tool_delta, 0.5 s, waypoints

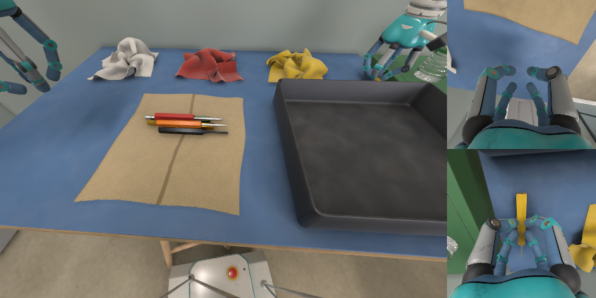R 400 228 427, -2 100 -1, -62 0 78, 16, tips 0 -15 122, 15 0 122, 0 15 122, -15 0 122. L -284 135 239, 0 100 0, 82 0 -57, 29, tips 0 21 123, 21 0 123, 0 -21 123, -21 0 123. Base. Head -9 52. Camera 253, 0 79 62, 100 0 0

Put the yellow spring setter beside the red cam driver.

R500500492500500500484t500508495i486500493m500486493r514500493 L500499500500500501499t500500500i500500500m500500500r500500500 B499500500
